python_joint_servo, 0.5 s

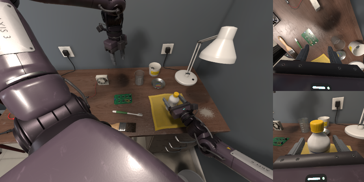R joints 67 23 -115 89 29 -6 -111, 525 151 823, 48 86 -13, 87 -49 0, 84. L joints -11 130 2 100 -70 37 -153, 422 467 989, 0 0 -100, 100 10 0, 56. Torso joints 640. Camera 112 54 1345, 47 42 -78, 67 -74 0
right.servo_j([1.164, 0.406, -2.009, 1.559, 0.509, -0.106, -1.933])
right.gripper.move(0.084)
left.servo_j([-0.186, 2.273, 0.028, 1.753, -1.218, 0.638, -2.665])
left.gripper.move(0.056)
torso.move(0.640)

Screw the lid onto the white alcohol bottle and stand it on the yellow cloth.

right.servo_j([1.202, 0.611, -2.056, 1.787, 0.539, -0.099, -2.004])
